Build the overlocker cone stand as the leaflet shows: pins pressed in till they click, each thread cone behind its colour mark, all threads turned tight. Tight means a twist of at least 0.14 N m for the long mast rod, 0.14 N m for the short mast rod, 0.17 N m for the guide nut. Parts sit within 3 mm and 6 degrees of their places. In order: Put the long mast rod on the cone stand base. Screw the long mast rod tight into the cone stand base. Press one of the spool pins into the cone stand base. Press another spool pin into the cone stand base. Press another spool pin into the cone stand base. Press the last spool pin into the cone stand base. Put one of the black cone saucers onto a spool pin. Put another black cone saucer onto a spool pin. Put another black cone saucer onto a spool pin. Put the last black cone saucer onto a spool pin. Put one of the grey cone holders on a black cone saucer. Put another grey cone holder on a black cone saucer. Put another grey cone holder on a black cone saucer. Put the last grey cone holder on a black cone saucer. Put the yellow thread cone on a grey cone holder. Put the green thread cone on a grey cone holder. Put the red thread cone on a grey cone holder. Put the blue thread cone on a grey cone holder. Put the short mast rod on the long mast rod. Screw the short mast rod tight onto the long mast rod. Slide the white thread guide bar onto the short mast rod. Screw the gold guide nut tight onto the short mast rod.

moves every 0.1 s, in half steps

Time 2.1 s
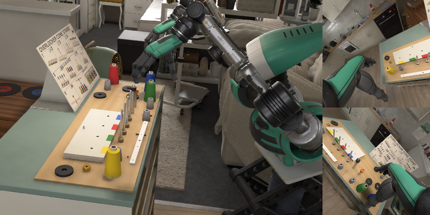C525 R511628664499600500402499479096t515488623i521606624m504606625r487607622l472604602e582638708 L504607529500600500598500522096t515512623i521394624m504394625r487393622l472396602e585606492

hold
R503492500 L504490501e489506502
R504474501499500502500e498484499 L506472502499500502500e475512506
R507454500e495472496 L506454502e469506517
R504450501e486468492 L504446501e469498527
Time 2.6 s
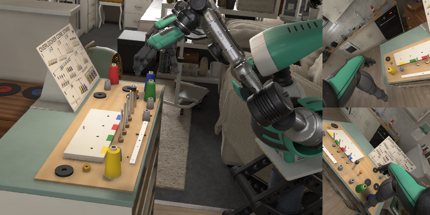C525 R512621664498600500402498479096t515488623i521606624m504606625r487607622l472604602e581635707 L505600530499600500598501522096t515512623i521394624m504394625r487393622l472396602e581607494

R502450501e483468489 L502450501500500500500e473494529
R497460500e489470492 L496462499e477494527
R496476499501500498500e500472497 L494480498501500498500e481498521
R494494498e495492494 L494498498e481512518
L496506499e487512510
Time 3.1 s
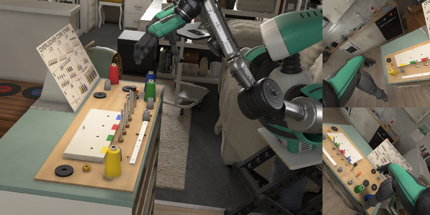C525 R511614664499600500402499479096t515488623i521606624m504606625r487607622l472604602e579628706 L505594529499600501598500522096t515512623i521394624m504394625r487393622l472396602e576607500

L496506499498500499500e492508507
Re497502498
hold
hold
B504503499
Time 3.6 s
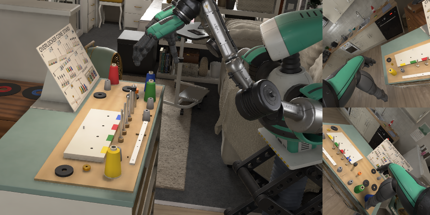C525 R511614664499600500402499479096t515488623i521606624m504606625r487607622l472604602e578629705 L505594529500600500598500522096t515512623i521394624m504394625r487393622l472396602e575608501

B510509498
B518515496
B524519494
B529523493
B533527492
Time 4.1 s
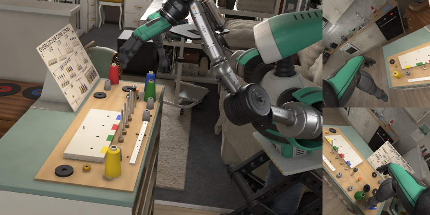C525 R503614655499600500402499481096t515488623i521606624m504606625r487607622l472604602e572629696 L494594520500600500598500520096t515512623i521394624m504394625r487393622l472396602e565608493

B536530491
B538531491
B538531491
R498500499 B536529491
B533527492
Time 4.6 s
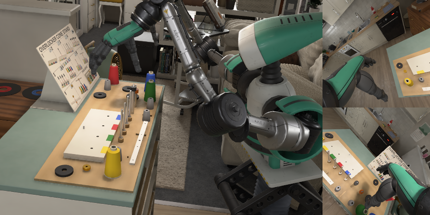C525 R489614640499600500401499484096t515488623i521606624m504606625r487607622l472604602e560629679 L476594506500600500599500517096t515512623i521394624m504394625r487393622l472396602e547608476

B529524494
B524520495
B517514496
B510508497
hold
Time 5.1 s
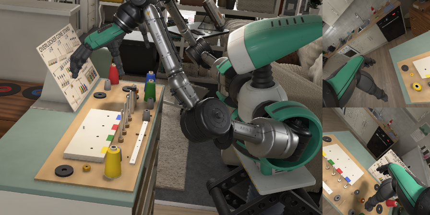C525 R482614632499600500401499486096t515488623i521606624m504606625r487607622l472604602e553629670 L467594498500600500599500515096t515512623i521394624m504394625r487393622l472396602e536608467

hold
hold
hold
hold
hold
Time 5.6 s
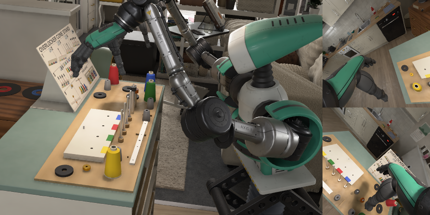C525 R483614633499600500401499486096t515488623i521606624m504606625r487607622l472604602e553629670 L467594499500600500599500515096t515512623i521394624m504394625r487393622l472396602e536608466

hold
hold
hold
Ri498500500m500487500r500495501
Ri496500500m500461491r500472499l501485506
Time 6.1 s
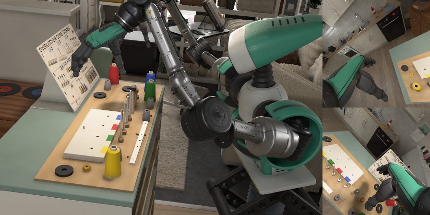C525 R483614633499600500401499486096t515488623i520606624m504598625r487603622l472604602e553629670 L467594499500600500599500515096t515512623i521394624m504394625r487393622l472396602e536608466

Ri495500500m501444468r501440477l505454502
Rm502454454r502442452l507437477
Ri498500500m502478460r505467448l506453454
Rr502492472l504483460
Rr500500489l500499479
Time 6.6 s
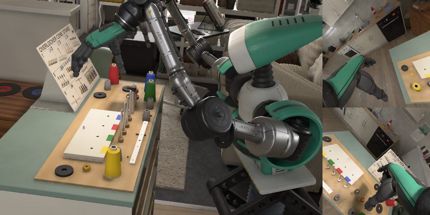C525 R483614633499600500401499486072t515488623i516605624m506544575r490540570l478539565e553629670 L467594499500600500599500515096t515512623i521394624m504394625r487393622l472396602e536608466

Rr500501496l501500496
R502508501500504500500t500504501i500496501l501500496
R504530501500516500500t500510501i500490501
R506548502500528500500t500511501i500488501l500501498
R508556503500534500500t500513500i500487500
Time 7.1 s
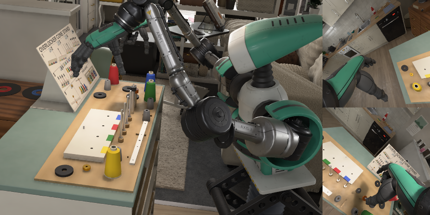C525 R484621633499600500400499499055t515498624i516594625m506544574r490541566l479539560e558629672 L467594499500600500599500515096t515512623i521394624m504394625r487393622l472396602e536608466

R506556502500534500500t500512500i500487500
R504556501500534500500t500513500i500487500
R503558500500534500500t500514500i500487500
R503558500498534499500t500512500i500489500
R503556500498534499500t500509500i500495500
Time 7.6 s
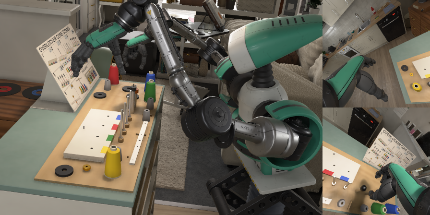C525 R484636633499600500405500530026t515518624i516574625m506544574r490541566l479539560e566628674 L467594499500600500599500515096t515512623i521394624m504394625r487393622l472396602e536608466

R504556501500534500500t500502500i500497500
R504556501500534500500t500502500
R503554500500532500500t500503499i500494499m500500499
R502542501500524500500t499500500i499500500m500499500
R502522501500512500500t500505499i500496499 L500500500
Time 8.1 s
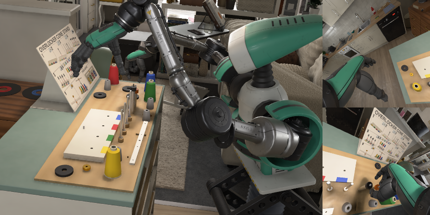C525 R485649634499600500416499554021t515521624i515571625m506543574r490541566l479539560e567629675 L467594499500600500599500515096t515512623i521394624m504394625r487393622l472396602e536608466

R502506501t500500501i500502501
hold
Rm500501500
R500506500501500498500t500499500
R500522497
R498538496
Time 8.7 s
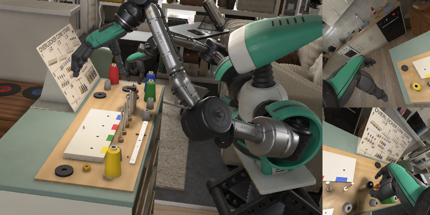C525 R485652633500600500416500554021t515521625i515572626m506544574r490541566l479539560e567629675 L467594499500600500599500515096t515512623i521394624m504394625r487393622l472396602e536608466

R498542499
R500532500
R501516498
R500504500
hold
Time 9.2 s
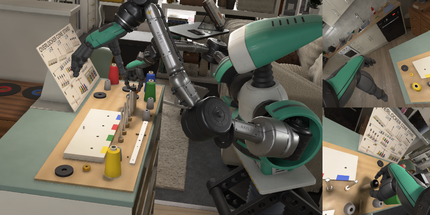C525 R485659633500600500416500554022t515521625i515572626m506544574r490541566l479539560e569628675 L467594499500600500599500515096t515512623i521394624m504394625r487393622l472396602e536608466

hold
Rt500505500i499494500
Rt500506500
Rt500506500i500493500
Rt500505500i501493500
Rt500505500i501493500
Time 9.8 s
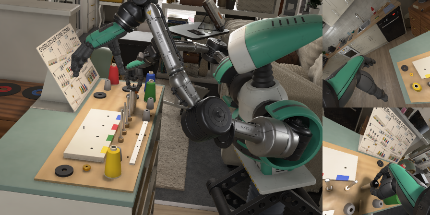C525 R485659633500600500416500554012t515527625i515565626m507544574r490541566l479539560e569628675 L467594499500600500599500515096t515512623i521394624m504394625r487393622l472396602e536608466

Rt500502499i500496499
Rt501510497i501490496m500500498r500500498l500500498
Rt502518494i503483493m500500497r500500497
R501492498t502521493i503480493m500500497r500500497l501500497
R501472498m500500497r500500497
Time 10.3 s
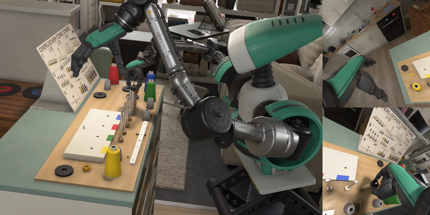C525 R485658633500600500416500554009t515529624i515563625m507544571r490541563l479539557e569628675 L467594499500600500599500515096t515512623i521394624m504394625r487393622l472396602e536608466

R496458492500498500500m500500497r500500497l501501497
R481458475500490500500m500500497r500500497
R464468455500480500500m500500497r500500497l500500498
R447480437500472500500m500500497r500500497l500500498
R439488426502470501500e410528459
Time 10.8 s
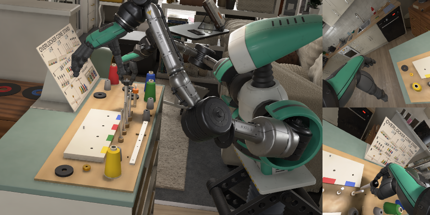C525 R476649623500600500409500541009t515529624i515563626m507544567r490541559l479540554e556634671 L467594499500600500599500515096t515512623i521394624m504394625r487393622l472396602e536608466

R435492420502470501500m500500497r500501497l500501498
R435490420499470502500
R435492420499470502500t501519494m500500497
R435492420499470502500m500501498r499501499l500501499
R435492420499470502500
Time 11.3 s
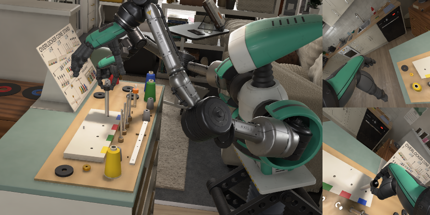C525 R459647602500600500401500515009t515529624i515563626m507545563r490542556l478541551e534639657 L467594499500600500599500515096t515512623i521394624m504394625r487393622l472396602e536608466

R437492422500470503500
R437492422500470503500
R442496428499472502500
R454504442499476502500
R468508463498482503500
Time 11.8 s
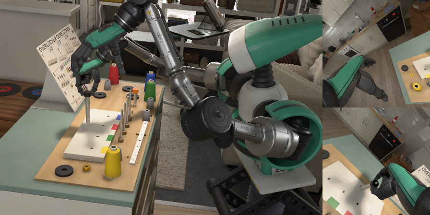C525 R444647584500600501400500490010t515529624i515563626m507545563r490542556l478541551e521640641 L467594499500600500599500515096t515512623i521394624m504394625r487393622l472396602e536608466

R485506483
hold
hold
hold
R496504502
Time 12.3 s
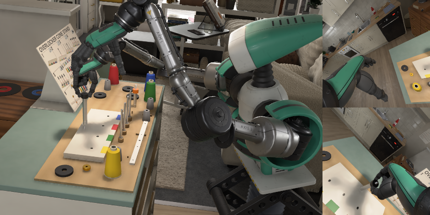C525 R443648583499600500401499488010t515529624i515563626m507545563r490542556l478541551e520640640 L467594499500600500599500515096t515512623i521394624m504394625r487393622l472396602e536608466

R493510502
R493508502
hold
R500498500
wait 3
R502500501
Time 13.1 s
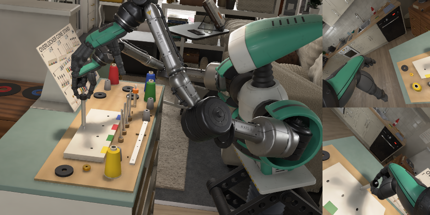C525 R442649584499600500401499488010t515529624i515563626m507545563r490542556l478541551e520641640 L467594499500600500599500515096t515512623i521394624m504394625r487393622l472396602e536608466

R503504500
R503506500
R501508498
R500508500
R500508500e500498503
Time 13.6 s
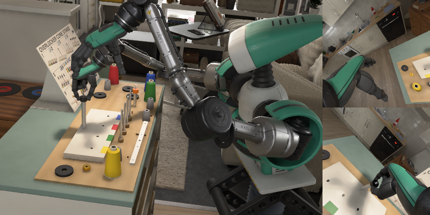C525 R442651584499600500401499488010t515529624i515563626m507545563r490542556l478541551e521642640 L467594499500600500599500515096t515512623i521394624m504394625r487393622l472396602e536608466

R502508501e502496507
R502508501
hold
R500498500
hold
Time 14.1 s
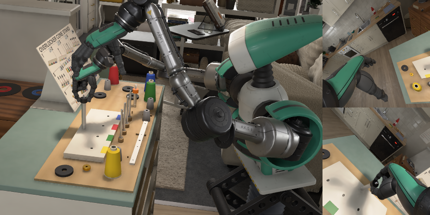C525 R442652583499600500401499488010t515529624i515563626m507545563r490542556l478541551e521641641 L468594499500600500599500515096t515512623i521394624m504394625r487393622l472396602e536608466

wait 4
Rt502519494i503482494
Rt501506498i501494498m500500501r500500501l500500501
Rt500495500i500505500m500500502r500499502l500499502
Rt497496500i502504500m500500503r500499503
Rt492498500i508502500m500500503l501499502
Rt487503500i512497500r500500502
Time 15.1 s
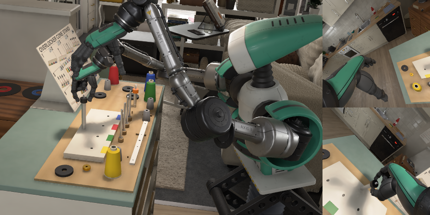C525 R442652584499600500401499488016t512525624i518567626m507545566r490541559l478540553e521641641 L467594499500600500599500515096t515512623i521394624m504394625r487393622l472396602e536608467

R500500500t487507500i513494500m500500502l501500502
Rt492508500i507493500r500500502
Rt502511499i499489498
Rt510515498i493484495m500500501
Rt513516497i492483494
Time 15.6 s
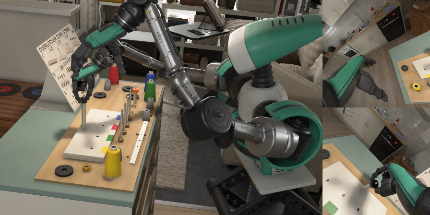C525 R442652584499600500401499488001t501535624i529557625m507545568r490541561l479540555e521641641 L467594499500600500599500515096t515512623i521394624m504394625r487393622l472396602e536608467

Rt515511499i493487496l500500501
Rt515511498i493487495m500500501r500500501
Rt515512497
Rt514514496i494486493
Rt514515495
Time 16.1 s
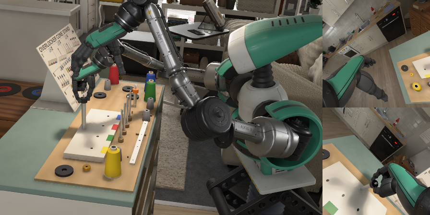C525 R442652584499600500401499488006t506531625i525559626m507545569r490541562l478540556e521641641 L467594499500600500599500515096t515512623i521394624m504394625r487393622l472396602e536608467

Rt514517494i495485493
Ri496484493
Rt512519494
hold
Rt503499499i497502500
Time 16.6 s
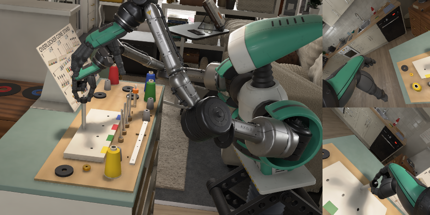C525 R442652584499600500401499488010t513529625i517562626m507545569r490541562l478540556e521641641 L467594499500600500599500515096t515512623i521394624m504394625r487393622l472396602e536608467

Rt502496499i498505500
Rt500496499i499505500
Rt495498500i505502500
Rt489502500i511498500
Rt486506500i513494500
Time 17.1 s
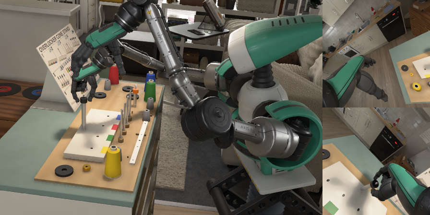C525 R442652583499600500401499488016t509525624i521567626m507545569r490541562l478540556e521641641 L467594499500600500599500515096t515512623i521394624m504394625r487393622l472396602e536608466

Rt490508500i510493500
Rt498510500i502491499
Rt508514499i495487497
Rt513517497i492483494
Rt515511498i493487495
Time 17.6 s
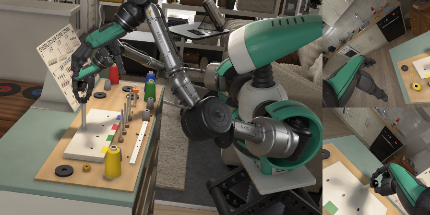C525 R442652584499600500401499488001t502535624i528557625m507545569r490541562l478540556e521641641 L467594499500600500599500515096t515512623i521394624m504394625r487393622l472396602e536608467

hold
Rt515511498
Rt514513496i494486494
Rt514515495
Rt514516494i494485493
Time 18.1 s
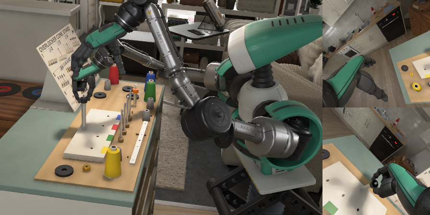C525 R442652584499600500401499488007t507531625i524560626m507545569r490541562l478540556e521641641 L467594499500600500599500515096t515512623i521394624m504394625r487393622l472396602e536608467

Rt513518494i495484493
Rt512519494
Ri498483494
Rt503500500i497501500
Rt502497499i498504500
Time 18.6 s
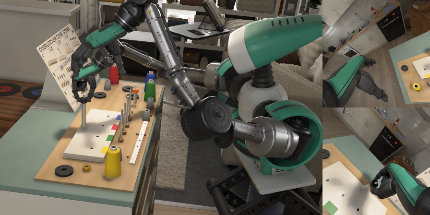C525 R442652584499600500401499488011t514528625i515563626m507545569r490541562l478540556e521641641 L467594499500600500599500515096t515512623i521394624m504394625r487393622l472396602e536608467

Rt501496499i500505500
Rt497498499i503503499
Rt492501500i509500500
Rt487505500i513496500
Rt487507500i512493500
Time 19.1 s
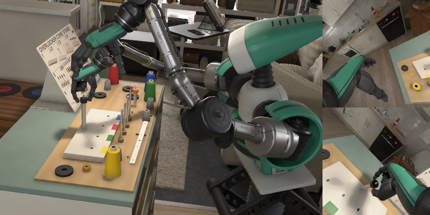C525 R442652583499600500401499488014t507526624i524566626m507545569r490541562l478540556e521641641 L467594499500600500599500515096t515512623i521394624m504394625r487393622l472396602e536608466

Rt494508500i506492499
Rt504512500i498488498
Rt511516498i492484495
Rt513516497i492484494
Rt515511498i493487495
